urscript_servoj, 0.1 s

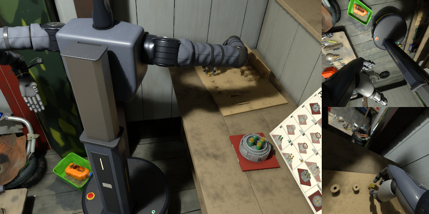R joints 61 56 -78 63 -60 71 84, 528 -368 842, 0 0 -100, 0 100 0, 11, tips 15 29 124, 15 65 125, 6 44 75, -10 40 66, -21 39 60. L joints 75 122 -126 118 105 -81 37, 11 377 912, -63 -77 -9, -1 -11 99, 96, tips 15 12 123, 21 -106 124, 4 -106 125, -13 -107 122, -28 -104 102. Torso joints 732. Base. Camera -802 -437 1798, 70 19 -69, 25 -97 -1
servoj([1.0659, 0.9729, -1.3694, 1.0941, -1.0397, 1.2424, 1.4618]) # right
rq_move(226) # right
set_thumb([0.015, 0.029, 0.124]) # right
set_index([0.015, 0.065, 0.125]) # right
set_middle([0.006, 0.044, 0.075]) # right
set_ring([-0.010, 0.040, 0.066]) # right
set_little([-0.021, 0.039, 0.060]) # right
servoj([1.3159, 2.1351, -2.2041, 2.0629, 1.8404, -1.4196, 0.6461]) # left
rq_move(0) # left
set_thumb([0.015, 0.012, 0.123]) # left
set_index([0.021, -0.106, 0.124]) # left
set_middle([0.004, -0.106, 0.125]) # left
set_ring([-0.013, -0.107, 0.122]) # left
set_little([-0.028, -0.104, 0.102]) # left
set_torso([0.732])
set_base([0.000, 0.000, 0.0000])

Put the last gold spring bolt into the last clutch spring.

servoj([1.0587, 0.9660, -1.3696, 1.0847, -1.0395, 1.2365, 1.4537]) # right
rq_move(225) # right
set_thumb([0.015, 0.028, 0.124]) # right
set_index([0.015, 0.064, 0.125]) # right
set_base([0.000, 0.000, 0.0004])
